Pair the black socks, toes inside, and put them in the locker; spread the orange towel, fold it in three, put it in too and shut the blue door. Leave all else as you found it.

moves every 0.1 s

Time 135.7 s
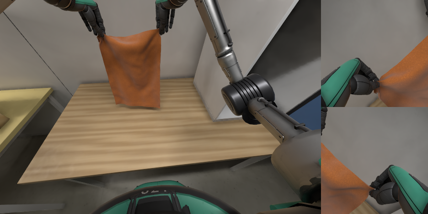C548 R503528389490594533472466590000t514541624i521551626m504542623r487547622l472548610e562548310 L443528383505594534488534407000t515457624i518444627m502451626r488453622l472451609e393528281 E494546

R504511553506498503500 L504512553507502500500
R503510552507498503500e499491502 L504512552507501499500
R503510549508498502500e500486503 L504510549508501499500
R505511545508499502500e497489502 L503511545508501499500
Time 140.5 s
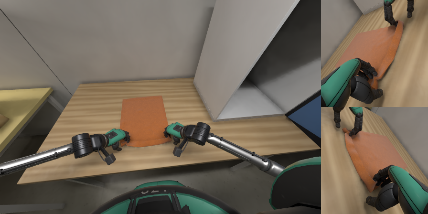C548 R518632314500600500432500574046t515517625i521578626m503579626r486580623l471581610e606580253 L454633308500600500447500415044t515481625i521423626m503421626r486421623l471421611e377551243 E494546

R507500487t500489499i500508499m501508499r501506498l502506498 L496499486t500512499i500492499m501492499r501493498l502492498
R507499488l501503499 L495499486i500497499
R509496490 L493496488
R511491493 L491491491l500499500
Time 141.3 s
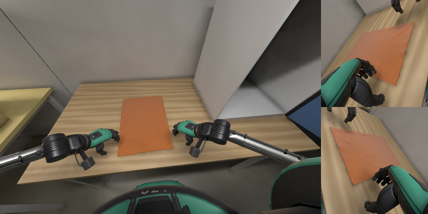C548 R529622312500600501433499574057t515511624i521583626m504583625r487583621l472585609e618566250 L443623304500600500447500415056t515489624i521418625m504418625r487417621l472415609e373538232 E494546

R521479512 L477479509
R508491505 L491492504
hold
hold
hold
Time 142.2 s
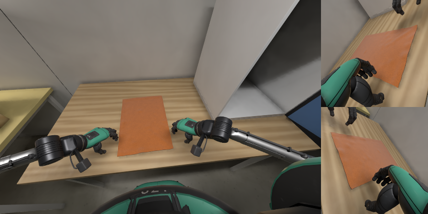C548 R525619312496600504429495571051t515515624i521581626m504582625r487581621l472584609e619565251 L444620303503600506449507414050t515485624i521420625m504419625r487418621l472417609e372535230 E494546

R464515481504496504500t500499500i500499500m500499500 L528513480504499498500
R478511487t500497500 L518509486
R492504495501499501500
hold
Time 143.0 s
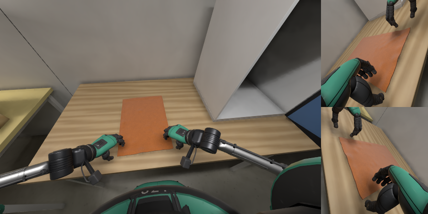C548 R517626308493600506428491568053t515513624i521581626m504581625r487581621l472584609e613574248 L451626299504600508449509414053t515487624i521419625m504419625r487418621l472417609e373540232 E494546

R496524502 L504524503
R497521502 L503522503
R498517501 L502518502
R499514500 L501514500
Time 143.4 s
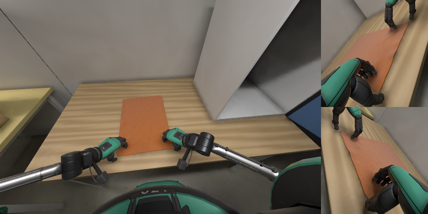C548 R516634309493600506428491568053t515513624i521581626m504581625r487581621l472584609e610578247 L452635300504600508449509414053t515487624i521419625m504419625r487418621l472417609e375547235 E494546

R499508500
L499504499
hold
R500500500
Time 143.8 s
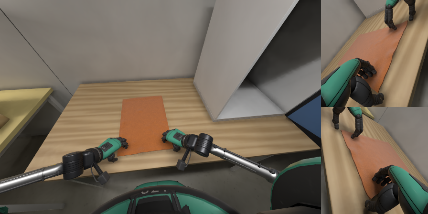C548 R515636309493600506428491568053t515513624i521581626m504581625r487581621l472584609e609579247 L452635300504600507449508414053t515487624i521419625m504419625r487418621l472417609e375548236 E494546

hold
R500502500
R500503500 Lt501501501
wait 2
R500502501t500505500i500495500m500495500r500495500l500495500 Lt501496500i500505500m500505500r500505500l500504500
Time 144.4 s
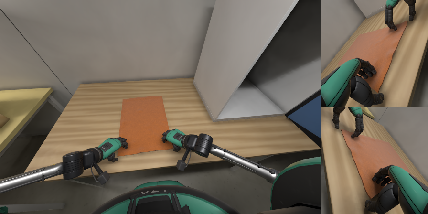C548 R515636309493600506428491568053t515513624i521581626m504581625r487581621l472584609e609579247 L452635300504600507449508414052t514487624i521419625m504419625r487418621l472417609e375548236 E494546

L499503501
Ri500495500m500495500r500495500l500495500 Li500505500m500505500r500505500l500504500
Ri500494500m500495500r500495500l500495500 Lt501495500i500504500m500505500r500505500l500504500
Rt500505500i500494500m500495500r500495500l500495500 Li500504500m500505500r500505500l500504500
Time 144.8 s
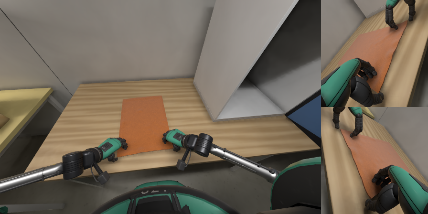C548 R515636309493600506428491568045t515515624i521575626m504575625r487575621l472578609e609579247 L452635300504600507449508414046t515486624i521425625m504425625r487424621l472422609e375548236 E494546

Ri500494500m500495500r500495500l500495500 Li500504500m500505500r500505500l500504500
Rt500505500i500494500m500495500r500495500l500495500 Li500504500m500505500r500505500l500504500
Rt500505500i500494500m500495500r500495500l500495500 Lt501494500i500504500m500505500r500505500l500505500
Rt500505500i500494500m500495500r500495500l500495500 Li500504500m500506500r500505500l500505500
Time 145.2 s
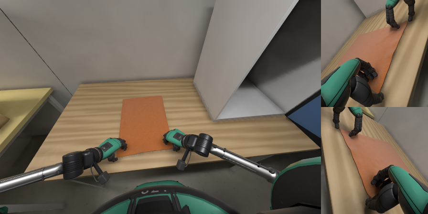C548 R515636309493600506428491568036t515517624i521567626m504569625r487569621l472571609e609579247 L452635300504600507449508414041t515486624i521430625m504430626r487430621l472427609e375548236 E494546

Rt500506500i500493500m500495500r500495500l500495500 Lt500499500i500504500m500506500r500505500l500505500
Rt500506500i500493500m500495500r500495500l500495500 Li500504501m500506500r500505500l500505500
Rt500507500i500493500m500495500r500495500l500495500 Li500504500m500506499r500505500l500505500
Rt500507500i500493500m500495500r500495500l500495500 Li500505500m500506499r500505500l500506500
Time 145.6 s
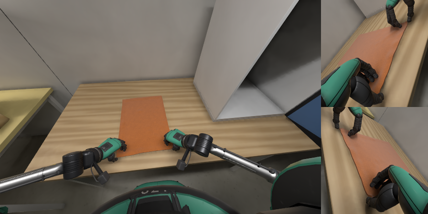C548 R515636309493600506428491568026t515521625i521560626m504564625r487563621l472566609e609579247 L452635300504600507449508414036t514486624i521433626m504436626r487436621l472433609e375548236 E494546

Rt500507500i500493500m500495500r500495500l500495500 Li500507500m500506500r500505500l501506500
Rt500507499i500492499m500494499r500495500l500495500 Lm500505500r500505500l501506500
Rt500508500i500492499m500494500r500495500l501495500 Li500506500m500505500r500505500l500506500
Rt500507500i500493498m500495500r500495500l501495500 Li500508499m500506500r500505500l500506500
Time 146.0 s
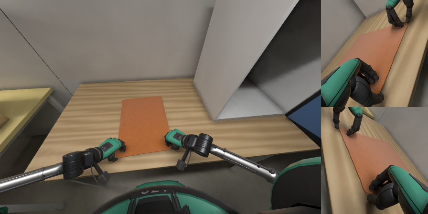C548 R515636309493600506428491568012t515528624i521553626m504558625r487557622l472560609e609579247 L452635300504600508449509414031t514487624i521439626m504442626r487442621l473440610e375548236 E494546

Rt500505500m500495500r500495500l500495500 Li500508499m500506500r500505500l500506500
Rt500507499m500494499r500495500l500495500 Li500508499m500506499r500505500l500506500
Rt500508499m500493499r500495500l500495500 Li500506500m500507499r500505500l500506500
R501501500m500495499r500495500l500495500 Li500505499m500502499r500505500
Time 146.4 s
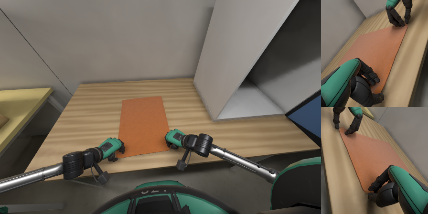C548 R515636309493600507428490568003t515533625i521547625m504554626r487551622l472553609e609579247 L452635300504600508449509414025t514487624i521447626m504447626r487449622l472448610e375548236 E494546

Rt501509498i499496499m500496498 Li500506499r500505500
Rt502520493i498490496m500493496 Lt501482498i500506498m500505498r500503500
Rt503529488i498485493m501491495 Lt502471495i499509496m500508497
Rt504530486i498483492m501492496 Lt503463491i498513494m501511495
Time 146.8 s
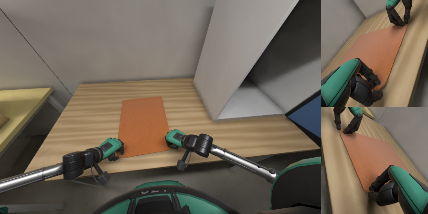C548 R515636309493600507428490568000t514536625i520548625m504551625r487547622l472549609e609579247 L452635300504600508449509414007t515474623i521454624m504450625r487453622l472450610e375548236 E494546

Lt503473491i498513494m501511495
Rt504529487 L499502500t502475491m501510496
R499501501 L499502501500500499500t502474491
R498501502501500501500 L500502502
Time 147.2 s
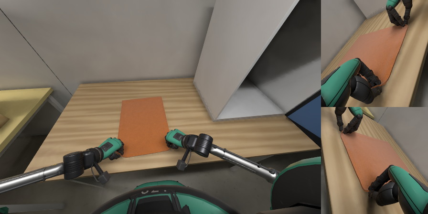C548 R515636309493600507428490568000t515537624i522548625m505550625r487547622l472549609e609579247 L452635300505600508449510414002t516471623i522455624m505453625r487453622l472450610e375548236 E494546

R497501503 L500502502501499500500t502473490e500500504
R497501503 L501502503501499500500t502472490
R497501503501500501500 L501503503501500499500
R497501503 L502503504
